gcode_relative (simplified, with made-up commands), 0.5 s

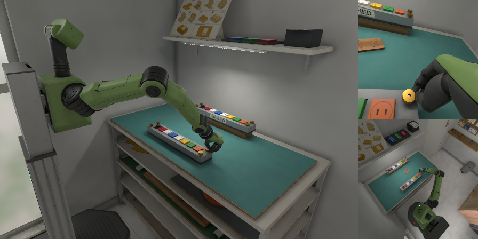R 568 -441 892, 6 28 -96, 94 -33 -4, 0, tips 13 47 119, 22 55 124, 5 53 121, -10 43 56. Base. Camera -175 -1115 1483, 57 72 -40, 78 -62 1

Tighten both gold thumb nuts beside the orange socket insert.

G91 G1 X1.4 Y-0.3 Z-0.4 A0.0 B0.0 C0.0 S0.1
M100 (thumb) -2.2 -25.0 13.7
M100 (index) 2.0 14.9 6.8
M100 (middle) 0.1 13.5 6.3
M100 (ring) 0.0 -0.7 5.3
M100 (base) 0.2 0.0 0.1
